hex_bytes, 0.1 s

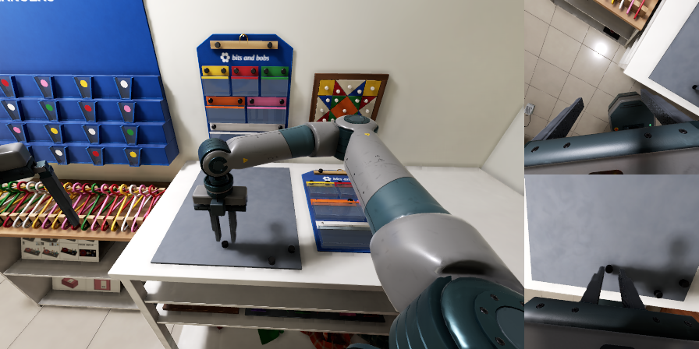R -104 483 413, 0 100 0, 100 0 -4, 32. L -445 314 273, 0 100 0, 82 0 57, 128. Base. Head -35 33. Camera 1332, 0 55 84, 100 0 0

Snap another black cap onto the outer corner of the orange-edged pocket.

8007E9833800800800C01800800800800800800000800800800800800
